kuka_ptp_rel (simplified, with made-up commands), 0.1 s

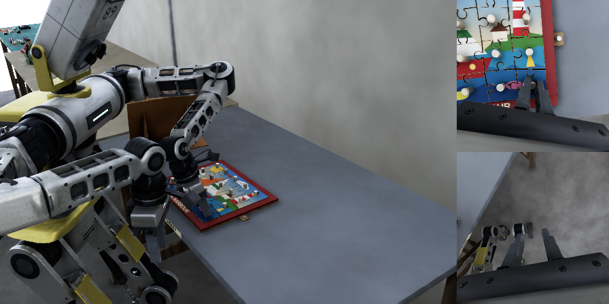R joints 109 67 -105 128 -83 87 -127, 339 -248 936, 0 0 -100, 13 -99 0, 34. L joints 93 16 -112 121 68 -84 -43, 346 55 829, 29 16 -94, 47 -88 0, 10. Torso joints 364. Base. Camera 656 -882 1486, -22 87 -44, 97 23 -4

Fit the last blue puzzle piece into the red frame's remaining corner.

R: PTP_REL {A1 0.01, A2 -0.05, A3 0.01, A4 0.01, A5 0.01, A6 0.01, A7 0.06}
L: PTP_REL {A1 0.00, A2 0.05, A3 -0.01, A4 0.04, A5 -0.02, A6 0.02, A7 0.00}
L: GRIP(34.1)
